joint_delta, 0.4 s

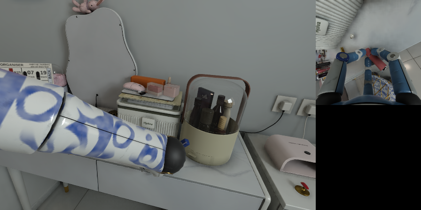R joints 57 76 43 64 5 50 81, 642 -205 24, 42 57 -71, -42 -57 -71, 16, tips 0 -15 147, 15 7 147, -15 7 147. Torso joints 502. Base. Camera 330 -518 419, 64 66 -39, 74 -67 9

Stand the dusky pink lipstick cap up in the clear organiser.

R500501498499499501500516t500492500i502510498m498510498 B500500500
